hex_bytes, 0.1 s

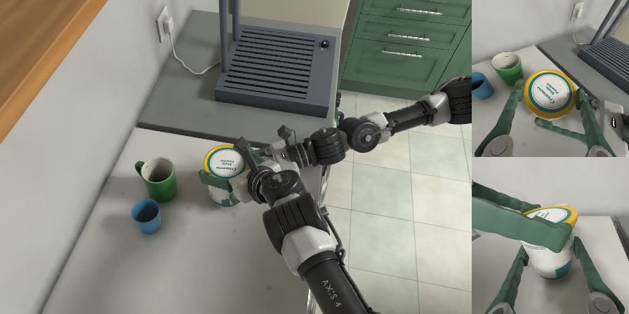R -10 809 547, -94 24 -23, -23 0 97, 95. L -16 742 540, -44 57 69, 85 0 53, 111. Camera 865, 0 80 61, 100 0 0

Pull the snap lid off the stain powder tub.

8008017FF8008008004E28018018007FC7F67FB2DF
